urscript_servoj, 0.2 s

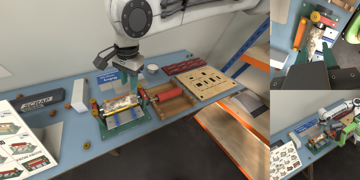R joints 47 109 -86 128 107 -81 140, 750 76 221, 0 0 -100, -86 -50 0, 36. Torso joints 362. Base. Head -25 50. Camera 512 162 479, 58 -27 -76, -43 -91 0
servoj([0.8177, 1.8944, -1.5050, 2.2335, 1.8700, -1.4199, 2.4487])
rq_move(157)
set_torso([0.362])
set_base([0.000, 0.000, 0.0000])
set_head([-0.4391, 0.8700])

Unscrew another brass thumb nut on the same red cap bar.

servoj([0.8901, 1.8920, -1.5669, 2.2218, 1.8339, -1.3770, 2.6307])
set_base([0.000, 0.000, -0.0003])
